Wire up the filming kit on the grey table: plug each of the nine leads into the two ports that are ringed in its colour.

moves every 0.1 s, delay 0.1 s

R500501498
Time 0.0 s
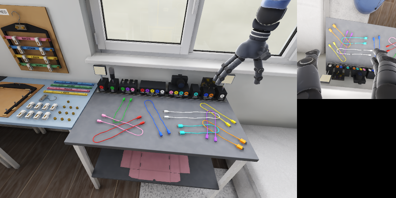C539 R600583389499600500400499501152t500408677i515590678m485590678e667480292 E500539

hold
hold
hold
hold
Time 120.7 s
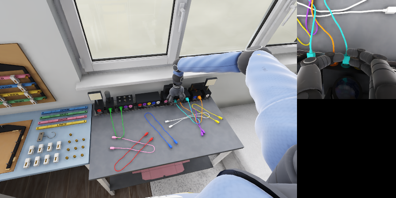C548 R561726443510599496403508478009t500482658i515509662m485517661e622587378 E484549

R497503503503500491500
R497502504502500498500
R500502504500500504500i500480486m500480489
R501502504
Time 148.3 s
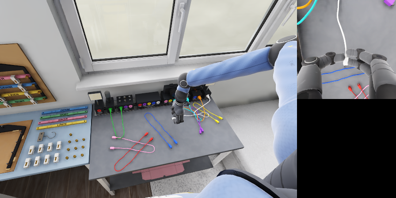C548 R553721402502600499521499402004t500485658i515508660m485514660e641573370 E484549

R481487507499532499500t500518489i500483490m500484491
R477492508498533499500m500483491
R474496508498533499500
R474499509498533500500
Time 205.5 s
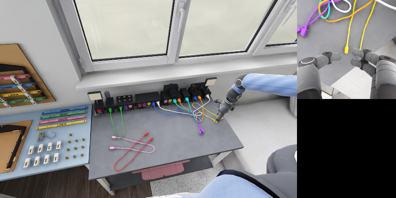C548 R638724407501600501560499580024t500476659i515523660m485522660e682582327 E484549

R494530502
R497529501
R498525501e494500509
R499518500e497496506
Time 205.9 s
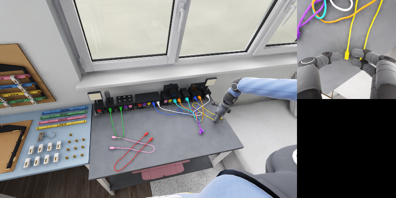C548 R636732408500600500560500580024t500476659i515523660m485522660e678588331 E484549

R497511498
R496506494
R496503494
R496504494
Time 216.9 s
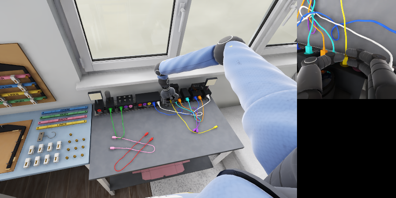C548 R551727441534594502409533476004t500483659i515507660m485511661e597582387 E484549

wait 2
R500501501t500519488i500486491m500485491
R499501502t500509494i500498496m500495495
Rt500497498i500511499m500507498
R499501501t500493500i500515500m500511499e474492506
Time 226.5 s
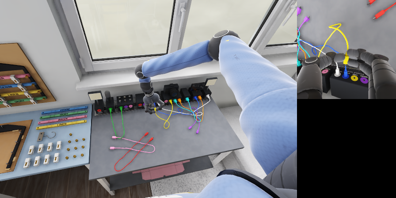C548 R515716413529596497405528484004t500485658i515510659m485513660e587577390 E484549

R491520527501495500500e434504502
R496515520
R500509511
hold
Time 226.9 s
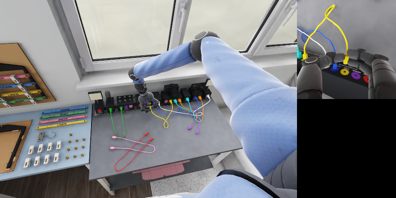C548 R509725423530595499407529476004t500485658i515510659m485513660e573579391 E484549

hold
hold
hold
hold
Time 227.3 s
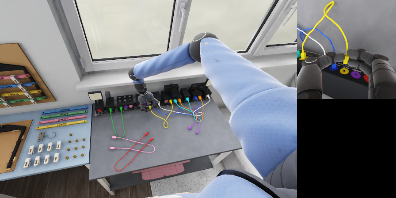C548 R509725424530595500407529476004t500485658i515510659m485513660e572580391 E484549

R503500500
hold
hold
hold
hold
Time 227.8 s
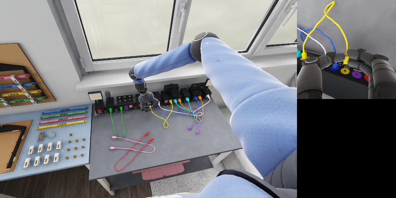C548 R509725424530595500407529476004t500485658i515510659m485513660e573579391 E484549

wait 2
R501503505
R500504509
R499504511499499500500
R498504511
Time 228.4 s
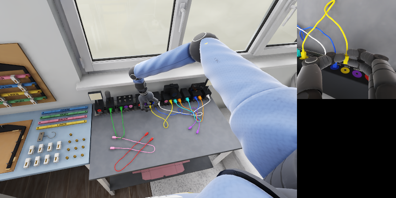C548 R509726426530595499407529476004t500485658i515510659m485513660e571580391 E484549

R499504509
R499503507
R500503506
R500503505
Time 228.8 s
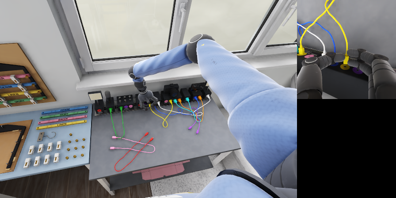C548 R508727430530595499408529475004t500485658i515510659m485513660e569581391 E484549

R501503504
R500501504
R500501505
R500501505
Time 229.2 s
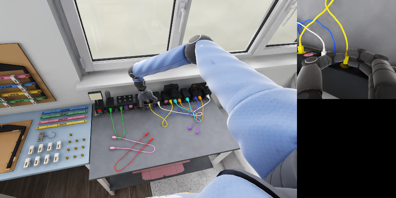C548 R508727431530595499408529475004t500485658i515510659m485513660e567582391 E484549

R500500504
hold
hold
R499501507
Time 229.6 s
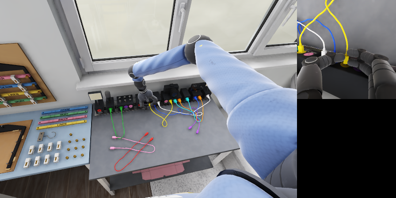C548 R508727432530595499408529475004t500485659i515510659m485513660e567582391 E484549

R499501510
R499500512
R498500513
R498500513498502499500
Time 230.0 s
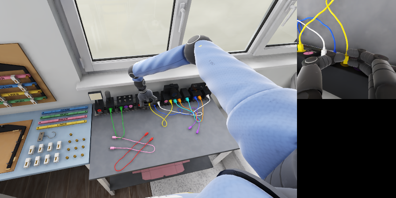C548 R507727433530595499408529474004t500485659i515510659m485513660e566582391 E484549

R498500512497503499500
R499500508499504499500
R500501505501504500500
hold
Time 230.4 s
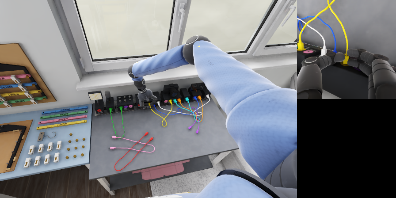C548 R507727434530595500409529472004t500485659i515510659m485513660e565582392 E484549

R500500505500504500500
hold
hold
R500500502
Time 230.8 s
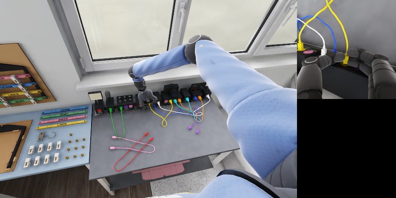C548 R507727433530595501408529473004t500485659i515510659m485513660e567582391 E484549

R501500500
R501500499
hold
hold
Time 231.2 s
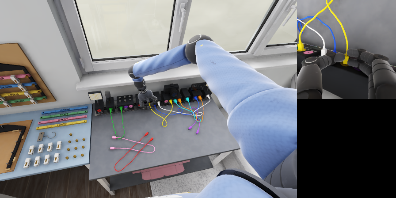C548 R508727432530595501408529473004t500485659i515510659m485513660e567582390 E484549

R500501503
R499501506
R499500507
hold
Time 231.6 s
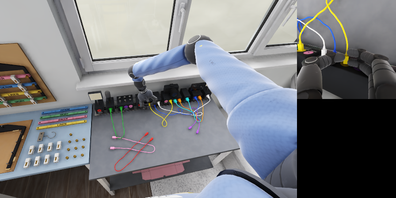C548 R508727433530595500408529474004t500485659i515510659m485513660e567582391 E484549

R500501505
R501501503
hold
hold
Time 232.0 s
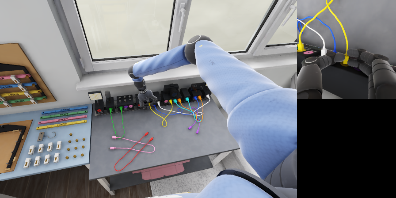C548 R508727433530595501408529474004t500485659i515510659m485513660e567582391 E484549

Ri500486492
Rt500513491i500492495m500489493
R500501502t500501498i500503499m500501498
Rt500492501i500512501m500509500
Rt500491502i500513502m500510500
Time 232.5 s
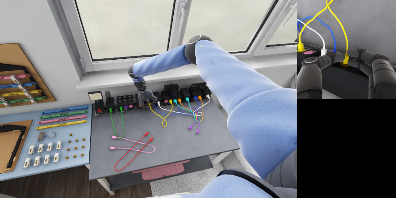C548 R508727433530595501408529474005t500484658i515511659m485513660e567582391 E484549

R500500502t500491501m500510500
Rt500497499i500504500m500509500
Rm500508501
Rm500507501
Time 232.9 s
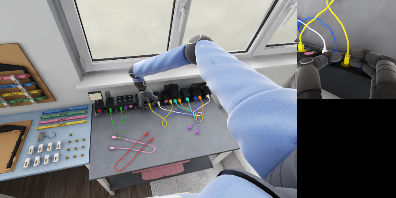C548 R508727433530595500408529474025t500475659i515523660m485522659e567582391 E484549

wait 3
Rm500502500
R500501501
R500500499m500501500
R502494493
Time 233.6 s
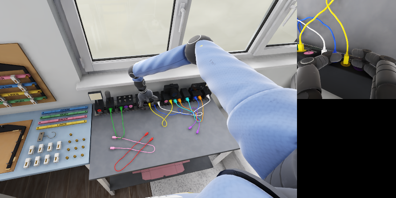C548 R508727433530595500408529474026t500476658i515523660m485525660e567582391 E484549

R504487486m500500501e477487502
R507483478499499500500m500498500e483482503
R508482473499495501500m500497500
R512484471499487501500
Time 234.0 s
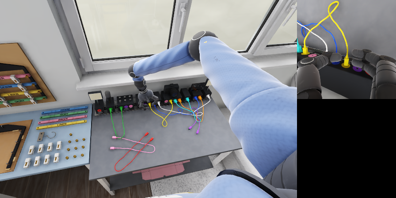C548 R509722427530595500408529474026t500476658i515523660m485525660e572577391 E484549

R515486472499480502500
R525490473498473503500
R536493475498470504500e516476501
R543498477497468504500e522478499
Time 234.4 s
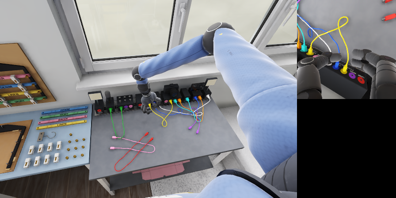C548 R514715416527596507417527450025t500476658i515523660m485523660e586569391 E484549

R546500480497467504500e524480497
R547502482496467504500e526481495
R546501484496467504500e525480494
R546503484495467503500e525483493
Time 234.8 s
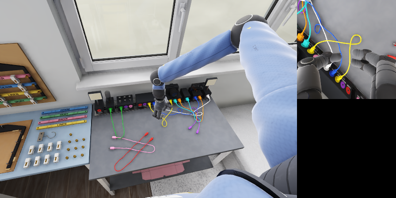C548 R532715407517597515448521417025t500476658i515523660m485523660e610562387 E484549

R546504483495467503500e524483492
R545504484495467503500
R544506484495467502500
R544507484495467502500
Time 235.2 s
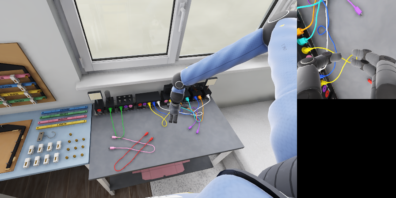C548 R550714401506599515491515402025t500476658i515523660m485523660e632556377 E484549

R543509484495467501500e535513478
R542510485495468501500e538526472
R545512484495467500500e534525472
R543512485495466500500e526519476
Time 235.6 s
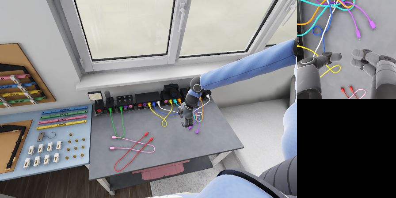C548 R568717394500600509536509407025t500476658i515523660m485523660e655562362 E484549

R542512485496467499500e520516479
R540512486496469499500e512507487
R537511486496471498500
R531509489497476498500
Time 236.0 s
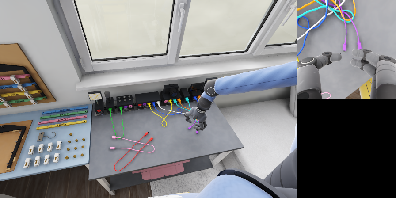C548 R585722388498600503575503434025t500476658i515523660m485523660e669570347 E484549

R523508491498482499500
R514506494499490500500
R505504497499496500500
R500503499
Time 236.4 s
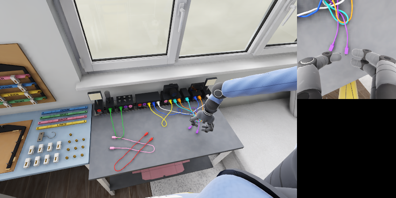C548 R596724384500600501590501457025t500476658i515523660m485523660e674569343 E484549

hold
hold
hold
R499503499
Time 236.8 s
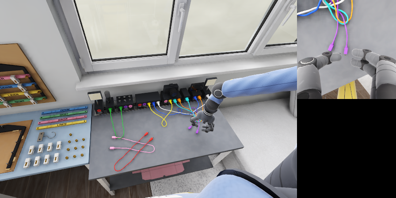C548 R596724384500600500591500458025t500476658i515523660m485523660e673569343 E484549

R498504499
hold
hold
R499504500
R500512501
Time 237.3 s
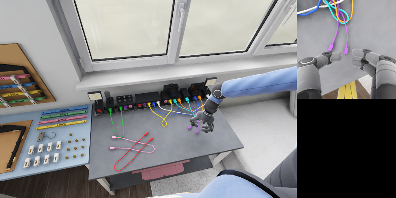C548 R596724384500600500590500457025t500476658i515523660m485523660e673569343 E484549

R502522503
R502528503
R502528503
R501523501e486510513
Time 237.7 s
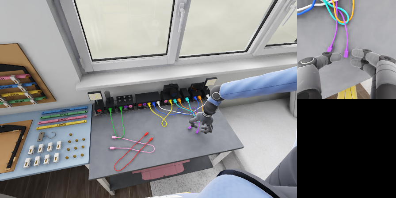C548 R596731385500600500590500457025t500476658i515523660m485523660e670573346 E484549

R500517499e489511509
R502510498
R504505497
R505503497
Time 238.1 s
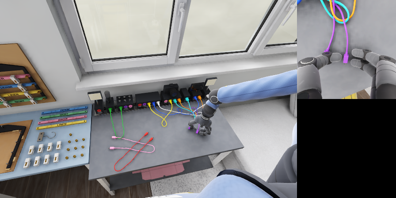C548 R597737385500600500590500457025t500476658i515523660m485523660e669578346 E484549

R505504497
R503507498
R501510499
R499509499
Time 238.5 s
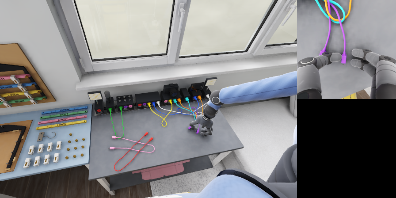C548 R598738384500600500590500457025t500476658i515523660m485523660e670578345 E484549

hold
hold
R500503500t500503499i500498499m500497499
R500502500t500509496i500493497m500493497
Rt500515492i500487494m500487494
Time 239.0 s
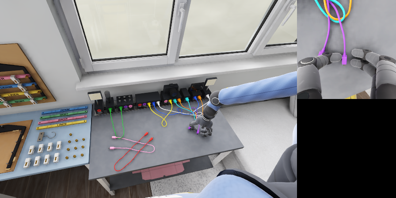C548 R598739384500600500590500457023t500476658i515523659m485522659e670578345 E484549

Rt500516492i500486494m500486494
Rt500512495i500489496m500489496
R500502499t500512495i500491497m500488496
Rt500513494i500490497m500487495
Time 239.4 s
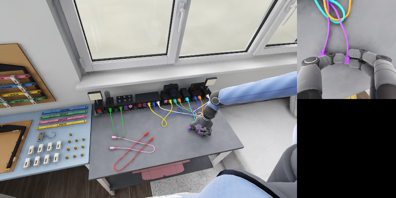C548 R598739384500600500590500457006t500486654i515513656m485516657e670578345 E484549

Rt500514493i500489496m500485494
Ri500488495
Rt500515492i500487494m500484493
hold
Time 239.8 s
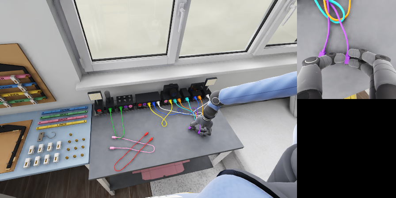C548 R599739384500600500590500457005t500486656i515513658m485515659e670578345 E484549

hold
R497493496
R495482492
R492472489500503500500t500516490i500487493m500483491
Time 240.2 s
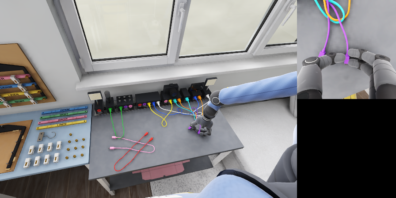C548 R599739384500600500590500457005t500486656i515512658m485515660e671578344 E484549

R490469487500507500500
R485468487500510500500
R481471486499512500500e491488513
R475477487499513500500e483491522
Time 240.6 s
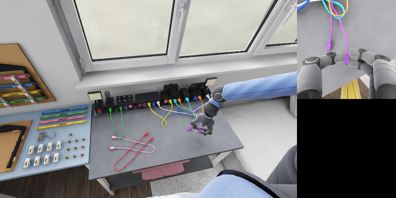C548 R594724379500600501587500450005t500486657i515512658m485515660e676572339 E484549

R470481488499513500500e477493529
R465486489499512500500
R463490489499512500500
R462494489499513501500
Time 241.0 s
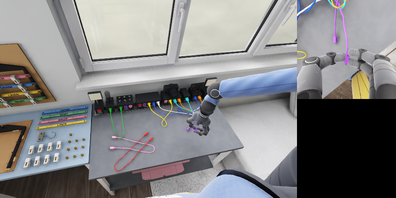C548 R584715375501600501578500437005t500486657i515512658m485515660e674570342 E484549

R462494490499513501500
R463494490499512500500
R461494491499512500500e447504550
R461494491499513500500e445504550
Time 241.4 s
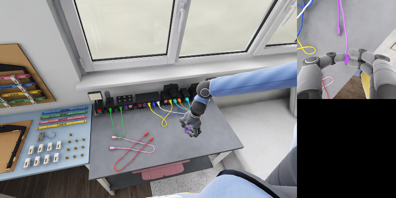C548 R567711370500600501563500423005t500486657i515512658m485515660e667572349 E484549

R462494491499513500500e443504549
R462494490499512500500e439505549
R462494490500512501500e436504548
R462494490500510501500
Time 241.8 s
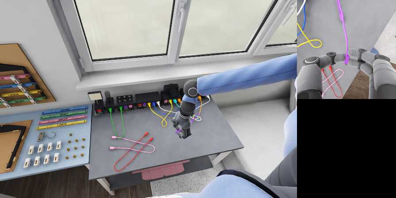C548 R551707366501600500548500412005t500486657i515512658m485515660e657574359 E484549

R463494491499508500500
R463494491499505500500
R463494491
R463494491e421500544
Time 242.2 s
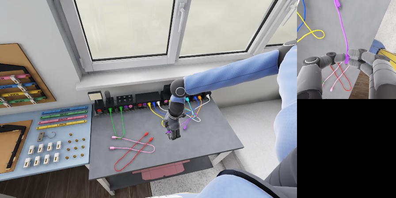C548 R537704363501600500538500407005t500486657i515512658m485515660e644576368 E484549

R463494491
R469495493
R475496494
R486498497
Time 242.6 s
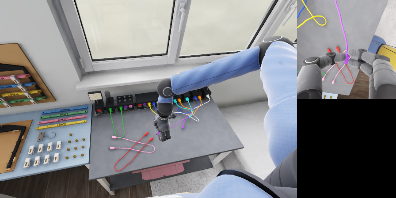C548 R522701359500600500537500407005t500486657i515512658m485515660e630577376 E484549

R496501499
hold
hold
hold
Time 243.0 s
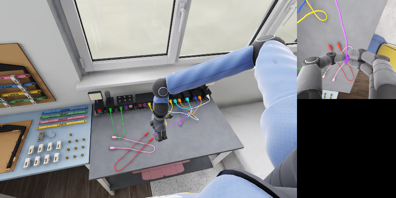C548 R517699358500600500537500407005t500486657i515512658m485515660e627577378 E484549

hold
hold
R502502501
hold
hold
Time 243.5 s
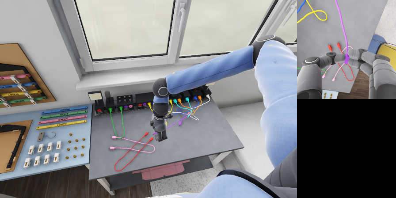C548 R517700358500600500537500407005t500486657i515512658m485515660e627577378 E484549

hold
R492500498500501500500
R482498496500503500500e431497528
R475497494500504500500e420489532
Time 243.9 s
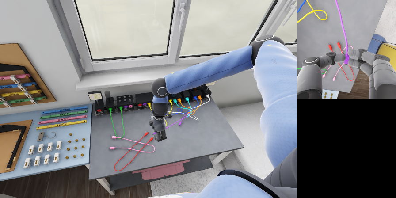C548 R514699357500600500536500407005t500486657i515512658m485515660e626577379 E484549

R474498494500504500500e414483532
R475498494500503500500e417485529
R475497494500503500500
R476496494499504500500
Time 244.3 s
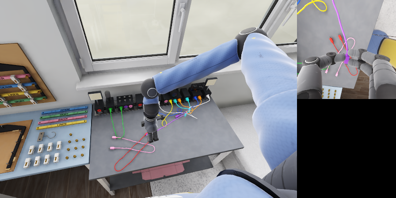C548 R504697355501600501531500405005t500486657i515512658m485515660e612573385 E484549

R475497495499504500500
R475497495500503501500e421498516
R474497494500503501500e417487517
R474497494500504500500e413479517
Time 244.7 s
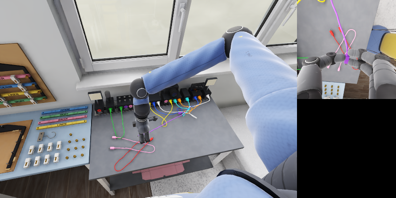C548 R493695352500600500526500403005t500486657i515512658m485515660e600573388 E484549

R474497495500504500500e414485513
R474496495500504500500e418493509
R476497494500503500500e423497507
R478497495500503501500e427496505
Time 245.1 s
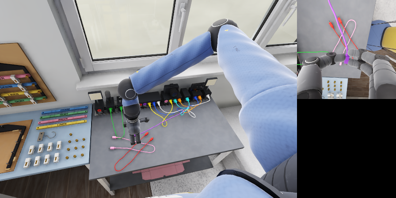C548 R482693349501600500520500402005t500486657i515512658m485515660e586567392 E484549

R482498496500503501500
R489500498
hold
hold
